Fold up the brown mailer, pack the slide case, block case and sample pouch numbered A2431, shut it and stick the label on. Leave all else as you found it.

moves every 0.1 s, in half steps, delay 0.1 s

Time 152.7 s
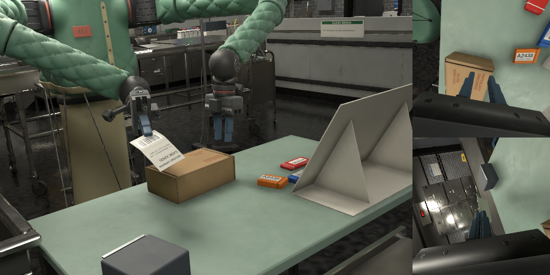C516 R461575513525534409491594533000e338493550 L506598566492599493568500426030e560497678

R519510604e563528507
R519518601500502500500e565532509
R519526601500502500500e567544512
R519532601500504500500e569548513
R521536600e573554518
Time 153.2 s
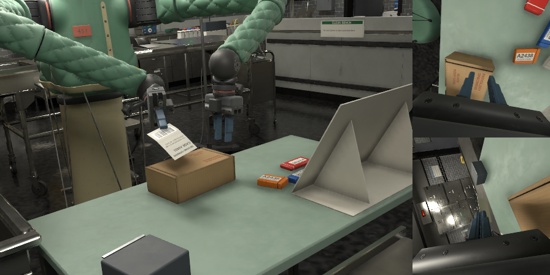C516 R468580541523534409492594533000e352499551 L506598566492599493568500426030e560496678

R520536590499502499500e568550519
R510548564e554556518
R504550537500502500500e532550511
R498528513e518532508
R496510504e508512503
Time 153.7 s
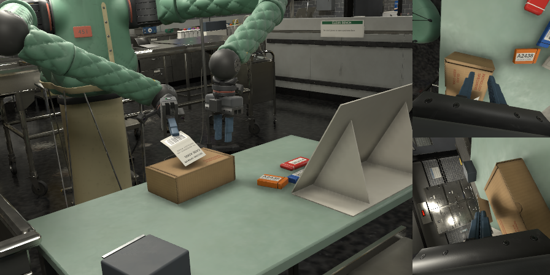C516 R473592561521534408493594533000e367511555 L506598566492599493568500426030e560496678

Re504504502
hold
hold
R499498501
hold
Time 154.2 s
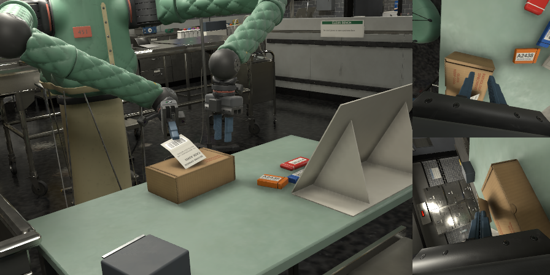C516 R473593561521534408493594533000e368511555 L506598566492599493568500426030e560496678

R500498500
hold
hold
hold
R496512501 L471498477
R496526501500502500500 L446500452
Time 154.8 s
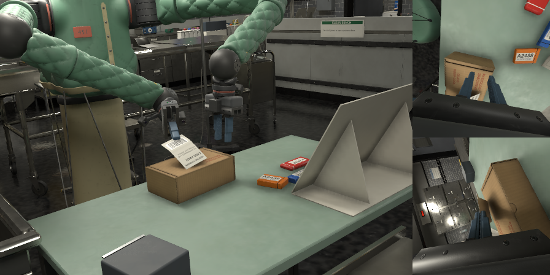C516 R473594561521534408493594533000e368512555 L506598566492599493568500426030e560496678

R494532497 L427502437
R496528496 L428502436e452518414
R496524501 L429500440e450514418
R498520504 L436502447e451514425
R498514504 L459514467
